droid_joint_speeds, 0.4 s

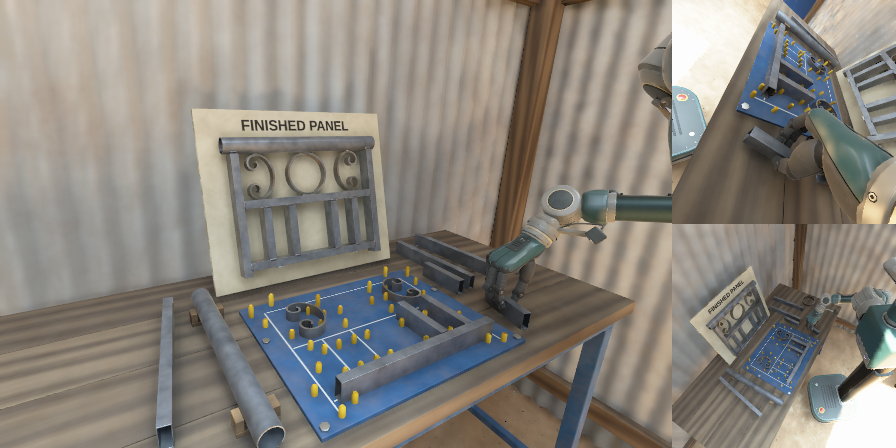R joints -55 28 39 121 80 -61 -64, 200 -354 32, 0 -1 -100, 78 62 0, 17, tips 15 31 125, 23 64 125, 6 63 125, -10 40 66, -22 39 59. Torso joints 749. Base. Camera 265 415 400, 37 -88 -30, -92 -40 3

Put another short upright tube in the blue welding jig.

[0.00, 0.00, 0.00, 0.00, 0.00, 0.00, 0.00, 1.00, 0.001, 0.023, -0.009, -0.001, -0.009, -0.003, 0.000, -0.009, -0.005, 0.000, -0.001, -0.003, 0.001, 0.001, -0.003, 0.000, 0.000, 0.000, 0.000]
